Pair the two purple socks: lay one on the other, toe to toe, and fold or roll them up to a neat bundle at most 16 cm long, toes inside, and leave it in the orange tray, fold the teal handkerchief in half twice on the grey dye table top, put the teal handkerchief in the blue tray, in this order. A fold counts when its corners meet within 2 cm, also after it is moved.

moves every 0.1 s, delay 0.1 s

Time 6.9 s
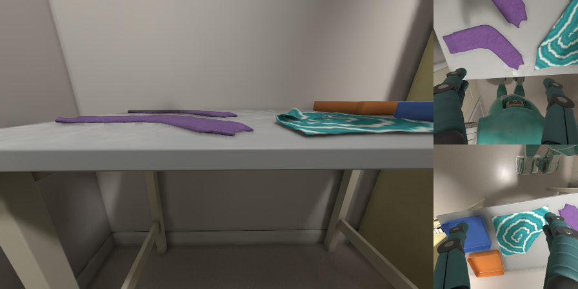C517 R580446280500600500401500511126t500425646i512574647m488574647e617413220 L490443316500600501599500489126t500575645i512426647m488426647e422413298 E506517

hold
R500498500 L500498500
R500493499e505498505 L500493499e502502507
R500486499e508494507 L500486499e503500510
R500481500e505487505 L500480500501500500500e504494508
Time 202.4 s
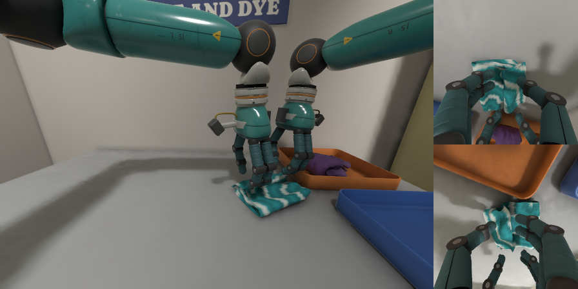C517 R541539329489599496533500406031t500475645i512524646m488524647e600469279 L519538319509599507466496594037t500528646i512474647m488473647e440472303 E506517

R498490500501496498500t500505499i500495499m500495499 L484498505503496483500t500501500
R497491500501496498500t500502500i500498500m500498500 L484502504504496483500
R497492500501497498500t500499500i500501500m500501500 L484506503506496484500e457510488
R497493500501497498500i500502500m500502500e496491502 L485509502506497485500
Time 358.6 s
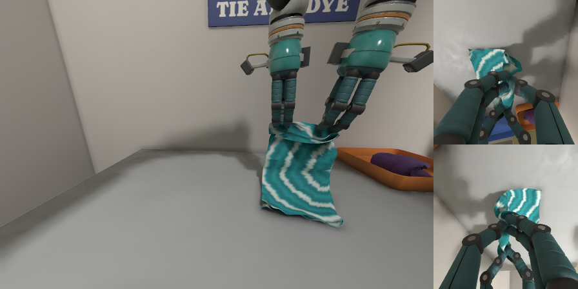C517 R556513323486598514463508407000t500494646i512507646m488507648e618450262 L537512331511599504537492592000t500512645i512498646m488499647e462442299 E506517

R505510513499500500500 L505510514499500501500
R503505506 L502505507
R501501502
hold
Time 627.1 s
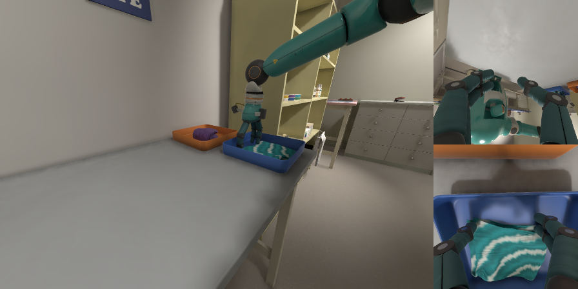C520 R530545375497600505565498576101t500439645i512556647m488558647e589457334 L377500263559580492513501599040t500529645i512472647m488471647e393455213 E454520

Rt500499499
Rt500501500
Rt500502500
Rt500505501
hold
Rt500505501
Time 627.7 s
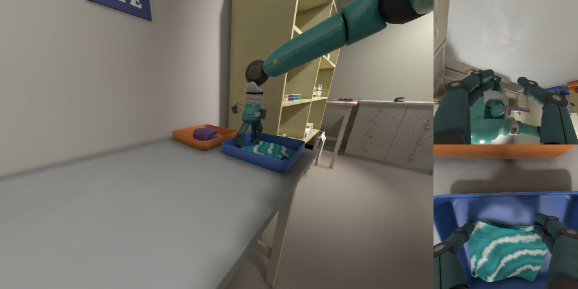C520 R530545375498600505565498576102t500438644i512557646m488557646e589457334 L377500263559580492513501599040t500529645i512472647m488471647e393455213 E454520

Rt500504501
Rt500503501
Rt500502501
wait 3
R500500500500500500500
R500498499499500501500
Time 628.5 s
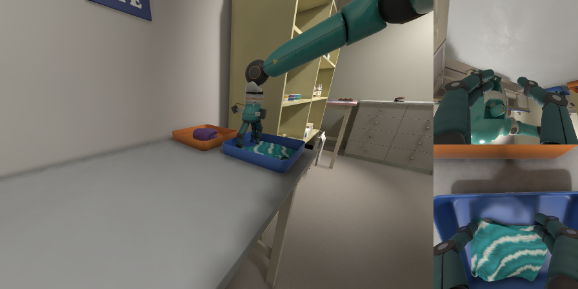C520 R530545375497600505565498576097t500443646i512557646m488557646e589457334 L377500263559580492513501599040t500529645i512472647m488471647e393455213 E454520

R499492499
R497486501t500499500
R493483504
R490483506
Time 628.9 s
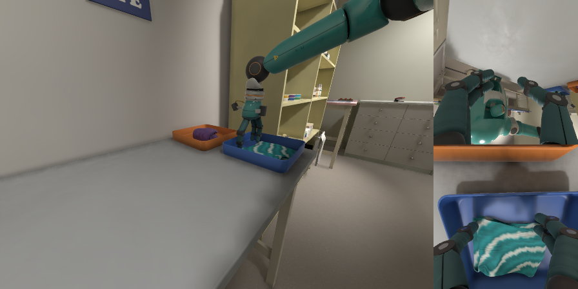C520 R530542375496600504565499576097t500443646i512557646m488557646e589456333 L377500263559580492513501599040t500529645i512472647m488471647e393455213 E454520

R490486505
R491489504
R494494503
hold
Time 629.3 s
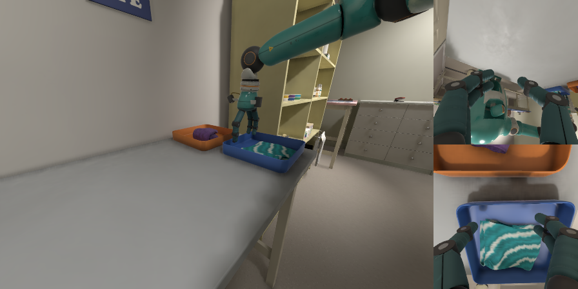C520 R526536377496600504565499576098t500442646i512557646m488557646e587456334 L377500263559580492513501599040t500529645i512472647m488471647e393455213 E454520

hold
hold
R501500499500502500500t500507499i500492500m500492500
R502500498501505500500t500502500i500498500m500498500
